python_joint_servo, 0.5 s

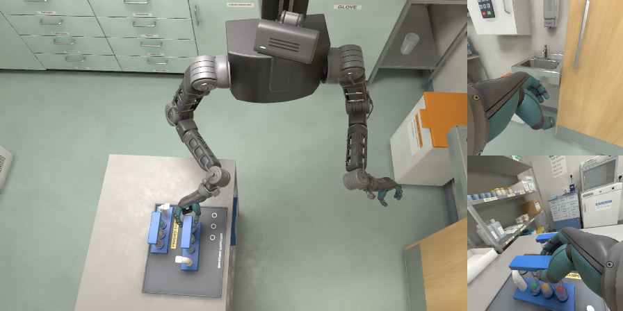R joints -12 27 -17 121 -41 -86 138, 472 -368 166, 77 -16 -61, -13 -99 9, 31, tips 15 24 124, 24 70 126, 6 70 125, -10 43 55. L joints -10 23 -8 110 -37 -100 133, 414 458 93, 45 38 -81, 45 -88 -16, 41, tips 15 -19 124, 24 -75 125, 6 -75 125, -10 -40 66. Torso joints 511. Camera 848 -164 1570, -42 0 -91, 6 100 -3
right.servo_j([-0.201, 0.474, -0.299, 2.113, -0.712, -1.508, 2.404])
right.gripper.move(0.031)
right.move_thumb(0.015, 0.024, 0.124)
right.move_index(0.024, 0.070, 0.126)
right.move_middle(0.006, 0.070, 0.125)
right.move_ring(-0.010, 0.043, 0.055)
left.servo_j([-0.173, 0.393, -0.145, 1.913, -0.637, -1.746, 2.321])
left.gripper.move(0.041)
left.move_thumb(0.015, -0.019, 0.124)
left.move_index(0.024, -0.075, 0.125)
left.move_middle(0.006, -0.075, 0.125)
left.move_ring(-0.010, -0.040, 0.066)
torso.move(0.511)

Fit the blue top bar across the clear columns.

right.servo_j([-0.211, 0.466, -0.304, 2.079, -0.731, -1.475, 2.441])
right.gripper.move(0.017)
right.move_thumb(0.016, 0.038, 0.121)
right.move_index(0.023, 0.063, 0.124)
right.move_middle(0.005, 0.063, 0.123)
right.move_ring(-0.010, 0.042, 0.056)
left.move_thumb(0.016, -0.018, 0.124)
left.move_index(0.024, -0.076, 0.125)
left.move_ring(-0.010, -0.040, 0.065)
